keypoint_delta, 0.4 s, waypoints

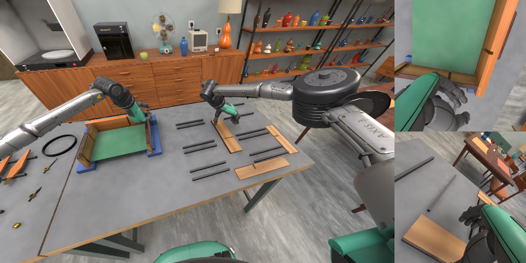R 144 445 526, 0 100 1, 95 0 31, 82, tips 15 -2 124, 21 95 125, 4 95 126, -13 95 122, -28 96 106. L -223 370 512, 34 41 85, 13 -91 38, 14, tips 15 -32 124, 23 -61 126, 6 -61 125, -10 -40 66, -21 -39 59. Base. Head -10 40. Camera 506, 1 70 71, 100 -1 0

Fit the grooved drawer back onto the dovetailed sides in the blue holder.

R498532498509500503490500497t500507500i500495500m500495500r500496500l500497501 L500500500499504498501496502t500500500i500500500r500500499l501501499 B500500500
